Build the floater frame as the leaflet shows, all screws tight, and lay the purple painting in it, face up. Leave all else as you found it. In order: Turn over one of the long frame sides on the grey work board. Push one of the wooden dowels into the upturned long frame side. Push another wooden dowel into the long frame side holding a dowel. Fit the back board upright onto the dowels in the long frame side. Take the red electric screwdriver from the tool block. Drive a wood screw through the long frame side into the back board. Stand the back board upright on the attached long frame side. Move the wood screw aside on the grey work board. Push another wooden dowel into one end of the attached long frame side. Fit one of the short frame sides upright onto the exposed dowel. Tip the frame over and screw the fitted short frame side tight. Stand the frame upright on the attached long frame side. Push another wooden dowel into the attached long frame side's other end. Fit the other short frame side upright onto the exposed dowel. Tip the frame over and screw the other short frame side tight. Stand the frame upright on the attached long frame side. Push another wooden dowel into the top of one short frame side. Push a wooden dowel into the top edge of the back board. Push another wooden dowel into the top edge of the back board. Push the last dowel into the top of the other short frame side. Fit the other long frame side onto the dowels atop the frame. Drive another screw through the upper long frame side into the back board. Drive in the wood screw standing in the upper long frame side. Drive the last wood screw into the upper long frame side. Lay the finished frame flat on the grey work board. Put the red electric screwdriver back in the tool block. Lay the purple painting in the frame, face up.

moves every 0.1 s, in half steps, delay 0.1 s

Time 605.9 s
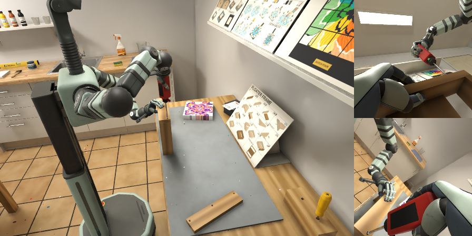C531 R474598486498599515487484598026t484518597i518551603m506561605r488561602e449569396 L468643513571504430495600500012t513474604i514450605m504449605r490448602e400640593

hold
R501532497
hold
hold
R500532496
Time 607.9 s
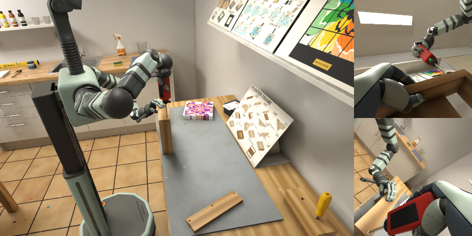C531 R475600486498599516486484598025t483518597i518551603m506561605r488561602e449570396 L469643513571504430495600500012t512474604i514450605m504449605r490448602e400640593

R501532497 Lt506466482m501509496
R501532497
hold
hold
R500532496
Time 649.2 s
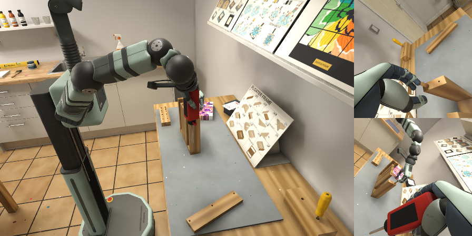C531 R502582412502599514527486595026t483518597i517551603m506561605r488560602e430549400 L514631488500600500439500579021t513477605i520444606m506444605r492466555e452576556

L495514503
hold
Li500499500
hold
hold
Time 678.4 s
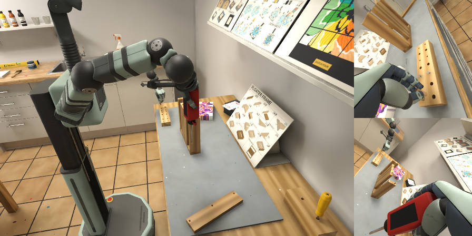C531 R501582413502599514527486595026t483518597i517551603m506561605r488560602e431549400 L460675602500600500439500579000t513468603i520454605m505456605r492465549e386598619

Rt524546482i499479489m497486496r502490497
hold
L498494501
Ri497483492m498484495 L497474499
L497448499
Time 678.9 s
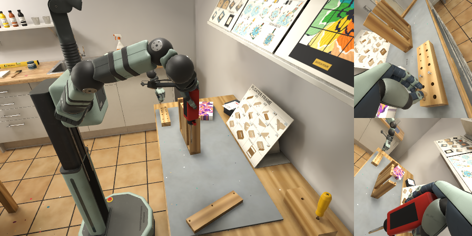C531 R502582413502599514527486595025t483518597i521550603m505561605r488560602e431549400 L460674602500600500439500579000t513468603i520454605m505456605r492465549e386598619

Ri496485493 L497424499
L500410496
L504408486501500502500
Ri498480490m499484495 L512414471
L522428452
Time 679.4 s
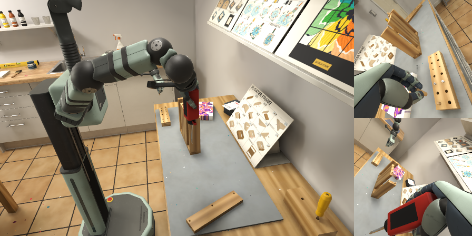C531 R501582413502599514527486595026t483518596i518551603m505561605r488560602e431549400 L461654600500600500439500579000t513468603i520454605m505456605r492465549e383596619

L529442436
Ri497483491 L534458425
L536468419e548488497
L535474417
L535476417
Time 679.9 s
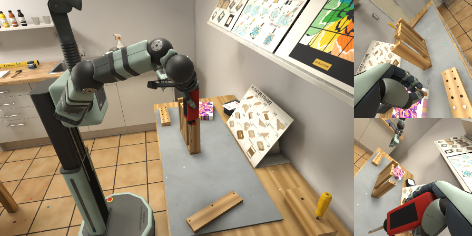C531 R502582413502599514527486595025t483518597i521550603m506561605r488560602e431549400 L470641582499600500439499579000t513468603i520454605m505456605r492465549e392592618

L537474417t502496499i499504499m500501499r500499499
L537474417
L538474418
L538474418500502500500
L538474418e572482466
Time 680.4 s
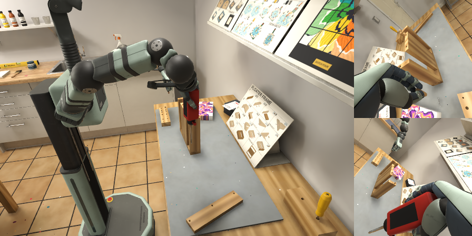C531 R502582413502599514527486595025t483518597i521550603m506561605r488560602e431549400 L480635560499600500439499579000t514468604i520454605m505456604r492464548e407587614

L538474418t500498500i500503499e572486461
L536476419r500501501
L536476419m500500501
L535474417r500501502
L536474419t500497499
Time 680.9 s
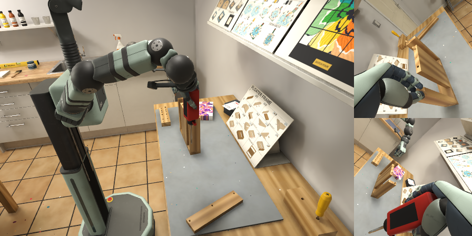C531 R502582413502599514527486595025t483518597i521550603m506561605r488560602e431549400 L490629538499600500440499580000t513468604i520454605m505456605r492465549e425582604

L537476421
L534482425t500498499i499502499r500500501
L523502446t500499500r500500502
L510524472e523514476
L501532493i500501500r500501502e512524493
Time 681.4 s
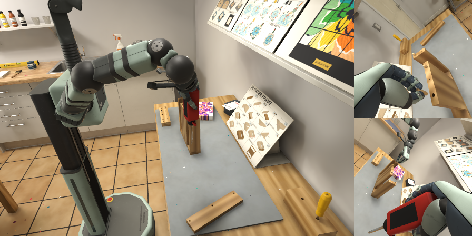C531 R502582412502599514527486595025t483518597i521550603m506561605r488560602e431549400 L499626520499600500440499580001t513469604i520454605m505456605r492465551e438576589

L497524504e506518499
L496512505e503510501
Lr500500501
Lt500499500
hold
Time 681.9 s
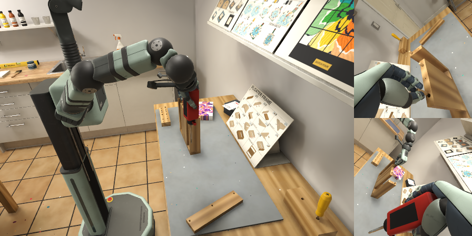C531 R502582412502599514527486595025t483518597i521550603m506561605r488560602e430549400 L499630520499600500440500580001t513469604i520454606m505456605r492466553e439580589

hold
Lm500499500
L497498506
Lr500500501
hold
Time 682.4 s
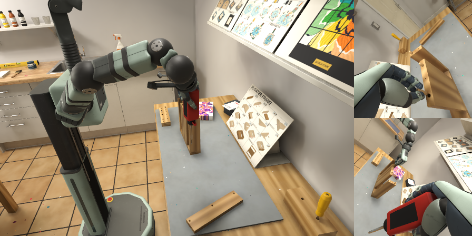C531 R502582412502599514527486595025t483518597i521550603m506561605r488560602e431549400 L499630520499600500440500580002t513469605i520454606m505455605r492466553e439580589

L496500502m500501500
hold
hold
L496504502500498500500
Rt525546482i496482490m498484494 L497510504
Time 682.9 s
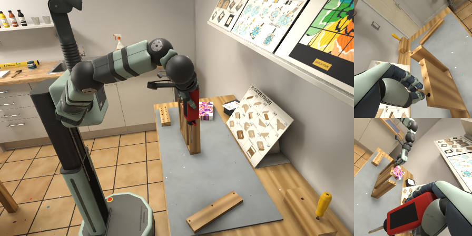C531 R502582412502599514527486595025t483518597i521550603m506561605r488560602e431549400 L499631520499600500440500580001t513469605i520454606m505456606r492466554e439580589

hold
hold
L496498502
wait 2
L496502502
L497504504
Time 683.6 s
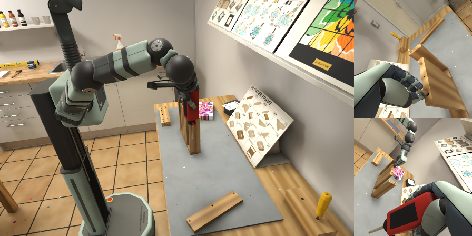C531 R502582412502599514527486595025t484518597i520550603m506561605r488560602e431549400 L499632520499600500439500579001t513469605i520454606m505456606r492466554e439581589

L497506504
L497504504
L496504502
L496504500
L494504501
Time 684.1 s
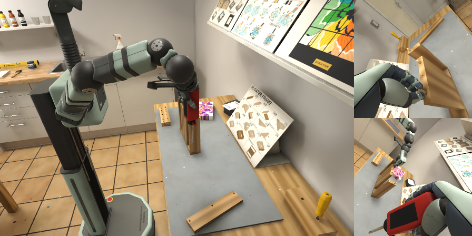C531 R502582412502599514527486595025t484518597i520550603m506561605r488560602e431549400 L499634520499600500439500579001t513469605i520454606m505456606r492466554e439581589

L495506503
hold
hold
hold
hold
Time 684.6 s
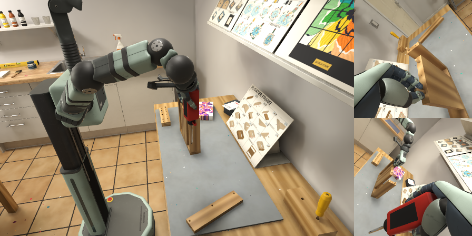C531 R502582412502599514527486595025t484518597i520550603m506561605r488560602e431549400 L499635520499600500439500579001t513469605i520454605m505456606r492466554e439582590

Lt500499500i500501500
Lt500501500i500499500m500499500
hold
Lt500502500i500498500m500498500
Lt500502500m500498500
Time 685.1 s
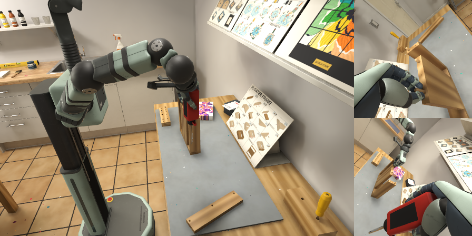C531 R502582412502599514527486595025t484518597i520550603m506561605r488560602e431549400 L499635520499600500439499579003t513469605i520453606m505455605r492466554e439582590

Lt500504500i500496500m500496500
Lt500506500i500493500m500490500
Lt500507500i500492500m500489500r500500501
Lt500504500m500493500
Lm500498500
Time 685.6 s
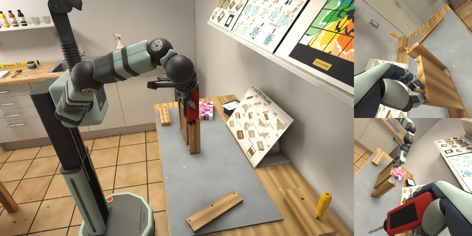C531 R502582412502599514527486595025t484518597i520550603m506561605r488560602e430549400 L499635520499600500439499579018t512476605i520446606m505445605r492466555e439582590

Li499500500
hold
L496496502
L496494502
L496490502
L496484502
L496476502
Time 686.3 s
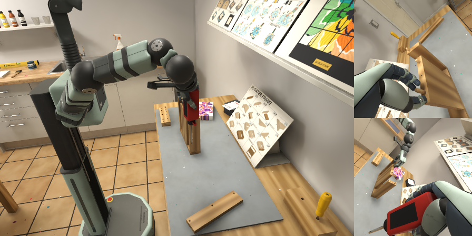C531 R502582412502599514527486595025t484518597i520550603m506561605r488560602e431549400 L499634520499600500439500579020t513477605i520445606m505444605r492466555e439581590

Rt524546482i497480489m499484494r503490497 L496472502
L495476507
L494482514
L494490519
Rm497486495r502491497 L494496519
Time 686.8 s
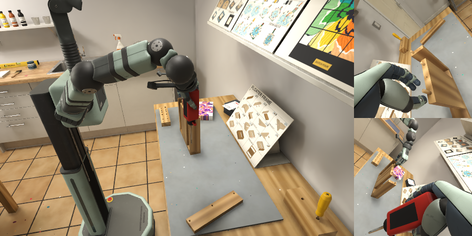C531 R502582412502599514527486595025t484518597i519550603m507561605r489560602e431549400 L498628522499600500439500579020t513477605i520445606m505444605r492466555e438578590

L495500512
L496500505
hold
hold
L496506502501500497500
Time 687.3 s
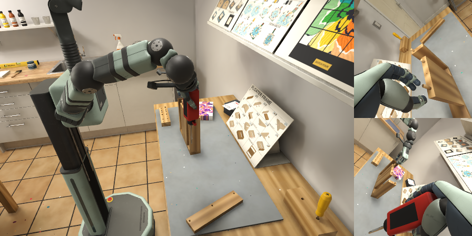C531 R502582412502599514527486595025t483518597i519550603m506561605r489561602e431549400 L498628524499600500439500579020t513477605i520445606m505444605r492466555e437578591

L497512504
L497514504
L497510504
L496510502
L495510503
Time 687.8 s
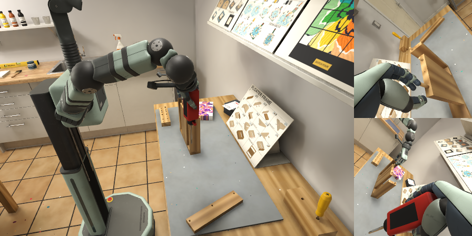C531 R502582412502599514527486595025t483518597i519550603m506561605r489561602e431549400 L498631524500600500439500579020t513477605i520445606m505444605r492466555e437580592

L495512503
L495516503i501499500e504516500
hold
Li501498500
Li501497501
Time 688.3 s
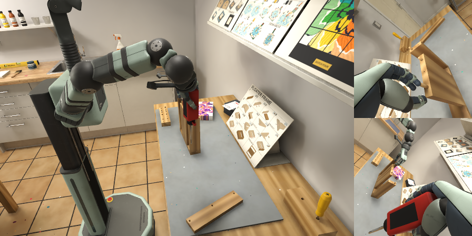C531 R501582412503599514527486595025t483518597i519550603m506561605r489561602e431549400 L498632524501600499439501579019t513477605i520446605m505444605r492466555e437581592

hold
Li500497501
L493516504i500496501
L493522504
L496526505
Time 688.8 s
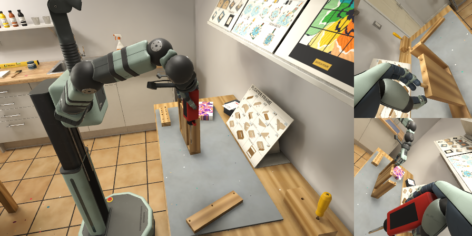C531 R501582412502599514527486595025t483518597i519550603m506561605r489561602e431549400 L498632524501600499439501579019t513477605i520446604m505444605r492466555e437582592

L496530505i501495502
L494534506
L494536506
L493540508i501493503
L493544508i501492503
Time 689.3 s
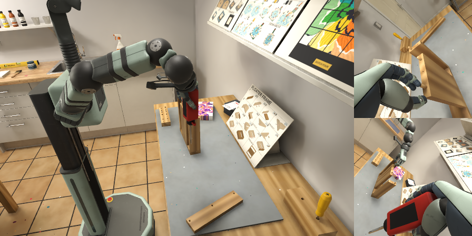C531 R501582412503599514527486595025t483518597i519550603m506561605r489561602e431549400 L498634523502600498439503579018t513477605i519448604m505444605r492466555e437583593

Li501490503
hold
Li502489503
Li502488503
Li502487503
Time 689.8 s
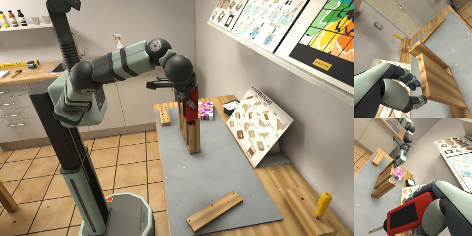C531 R501582412503599514527486595025t483518597i519550603m506561605r489561602e431550400 L498634523503600498439504579019t513477605i519448604m505444605r492466555e437583593

L493530508
L493520508i503487504
L492508507i503487503
L493496504
L496480500i502489501
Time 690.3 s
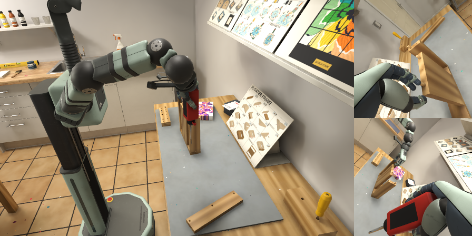C531 R501582413502599514527486595025t483518597i519550603m506561605r489561602e431550400 L498634525501600499439501579021t513477605i520443607m505444605r492466555e436582593

L496464500t500499500i500497500m500501500
L486464524i498508499
L476480552i498510498
L466502580i499508498e458518548
L460518594
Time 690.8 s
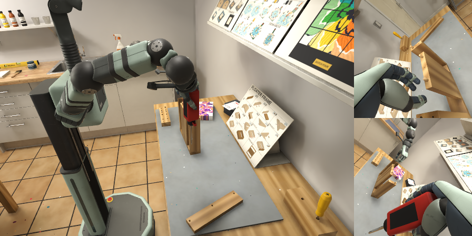C531 R501582412502599514527485595025t483518597i519550603m506561605r489561602e430549400 L495628531501600500439500579020t513476605i520443606m505445605r492466555e433579595

L459526601
L458526600i500501500
L457526598
L455526594
L458524595
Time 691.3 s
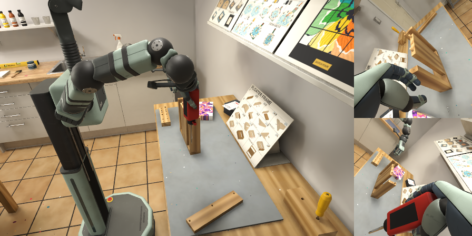C531 R502582413502599514527486595025t483518597i519550603m506561605r489561602e431549400 L485635557501600500439500579018t513476605i520445605m505445605r492466555e416585610

L459524597
L460526599
L458526600
L458526595500500500500
L459530593
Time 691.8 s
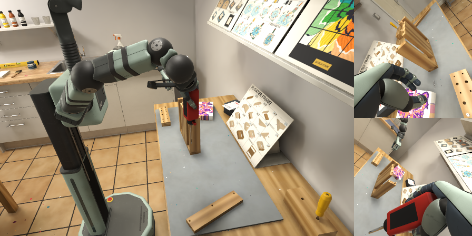C531 R502582413502599514527486595025t483518597i519550603m506561605r489561602e431549400 L475642583500600500439500579018t513476605i520445605m505445605r492466555e399590617

L463544588
L467560577500500500500
L476580556
L482594535
L491604516
